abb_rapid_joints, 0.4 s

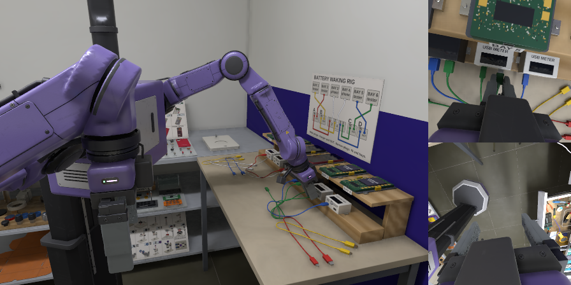R joints 136 106 75 142 -4 -159 86, 279 -360 315, 0 0 -100, 42 -91 0, 94. L joints 119 6 2 88 -63 -17 89, 619 313 68, 40 20 -89, 45 -89 0, 16. Torso joints 773. Base. Camera 479 -655 556, -22 93 -30, 97 22 -1
T_ROB_R: MoveAbsJ [135.7,106.3,74.6,141.7,-3.9,-159.2,86.0], vmax, fine, tool0;
T_ROB_R: g_MoveTo 94.0;
T_ROB_L: MoveAbsJ [119.4,6.0,1.5,88.1,-62.9,-17.3,88.8], vmax, fine, tool0;
T_ROB_L: g_MoveTo 15.8;
Set_torso [772.9];
Set_base [0.0,0.0,0.0];

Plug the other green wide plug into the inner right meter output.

T_ROB_R: MoveAbsJ [136.2,105.6,73.6,141.4,-4.7,-158.5,85.7], vmax, fine, tool0;
T_ROB_L: MoveAbsJ [117.0,9.4,4.2,83.3,-60.9,-20.6,84.7], vmax, fine, tool0;
T_ROB_L: g_MoveTo 0.2;
